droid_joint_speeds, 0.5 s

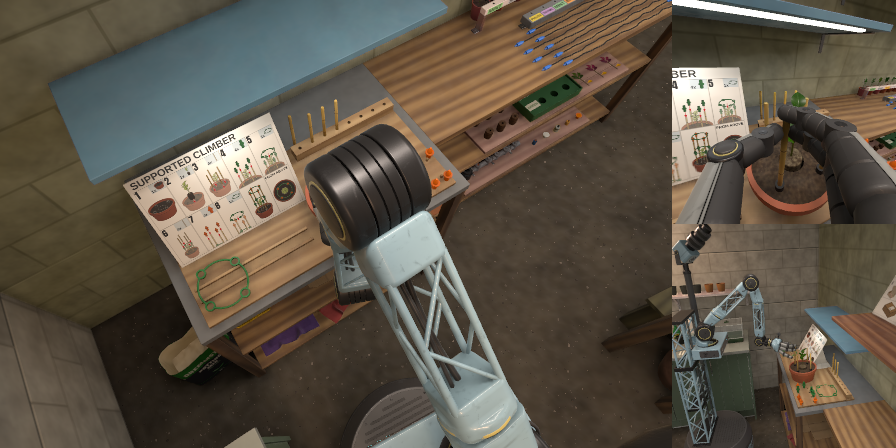R joints -8 44 -2 138 24 -79 91, 723 -34 1093, 94 -29 -20, -29 -96 2, 4, tips 0 -12 175, 30 0 174, 0 15 179, -30 95 176. Torso joints 638. Base. Camera 209 182 2051, 40 -16 -90, -44 -90 -3

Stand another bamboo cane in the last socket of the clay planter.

[-0.02, 0.14, -0.02, -0.05, 0.00, -0.08, 0.05, 1.00, 0.000, 0.000, 0.000, 0.000, 0.000, 0.000, 0.000, 0.000, 0.000, 0.000, 0.000, 0.000, -0.002, 0.000, 0.000, 0.000]
